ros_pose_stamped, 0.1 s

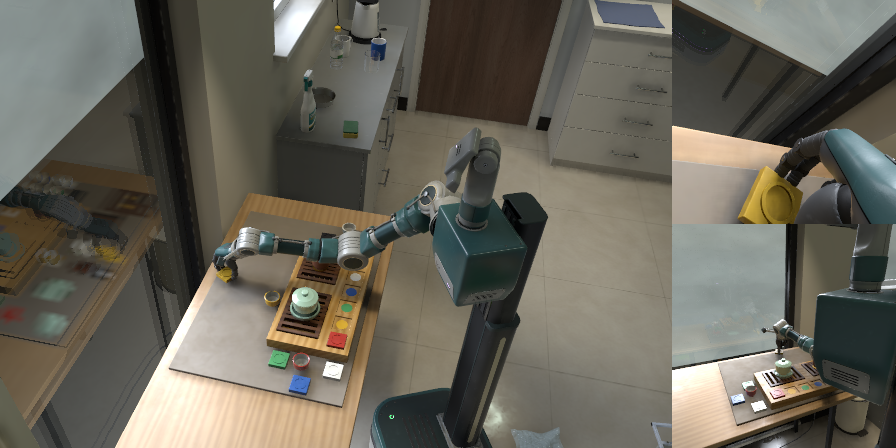R 657 -428 39, 0 -1 -100, 59 -81 1, 46, tips 15 16 124, 24 77 125, 7 77 125, -10 40 58, -21 40 53. Base. Camera 703 1066 1538, -20 -73 -66, -97 23 4
pose: {position: {x: 0.6573, y: -0.4275, z: 0.0393}, orientation: {x: 0.951, y: 0.308, z: -0.002, w: 0.005}}
gripper: {position: 0.0462}
thumb: {thumb_x: 0.0151, thumb_y: 0.0160, thumb_z: 0.1244}
index: {index_x: 0.0240, index_y: 0.0771, index_z: 0.1251}
middle: {middle_x: 0.0066, middle_y: 0.0773, middle_z: 0.1254}
ring: {ring_x: -0.0101, ring_y: 0.0403, ring_z: 0.0581}
little: {little_x: -0.0212, little_y: 0.0399, little_z: 0.0528}
base: {forward: 0.0000, left: 0.0000, turn_left: 0.000}

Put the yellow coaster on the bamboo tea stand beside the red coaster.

pose: {position: {x: 0.6468, y: -0.4164, z: 0.0822}, orientation: {x: 0.949, y: 0.316, z: -0.002, w: 0.004}}
gripper: {position: 0.0315}
thumb: {thumb_x: 0.0171, thumb_y: 0.0410, thumb_z: 0.1184}
index: {index_x: 0.0229, index_y: 0.0642, index_z: 0.1231}
middle: {middle_x: 0.0063, middle_y: 0.0643, middle_z: 0.1221}
ring: {ring_x: -0.0100, ring_y: 0.0413, ring_z: 0.0565}
little: {little_x: -0.0210, little_y: 0.0408, little_z: 0.0512}
base: {forward: -0.0001, left: -0.0001, turn_left: 0.000}
